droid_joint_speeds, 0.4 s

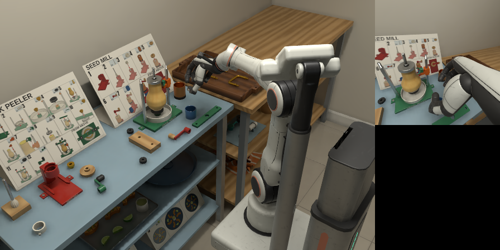R joints 34 -10 115 31 39 -20, 592 -194 164, 40 37 -84, 76 -64 8, 24, tips 23 35 155, 24 98 156, 9 62 105, -14 57 94, -30 56 84. Torso joints 334. Base. Camera -325 853 985, 53 -60 -59, -77 -64 -4

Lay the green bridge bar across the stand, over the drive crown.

[0.22, 0.25, -0.14, 0.07, 0.44, -0.98, 0.82, 0.000, 0.000, 0.000, 0.000, 0.000, 0.000, 0.000, 0.000, 0.000, 0.000, 0.000, 0.000, 0.000, 0.000, 0.000, 0.000, 0.000, 0.000, 0.000]
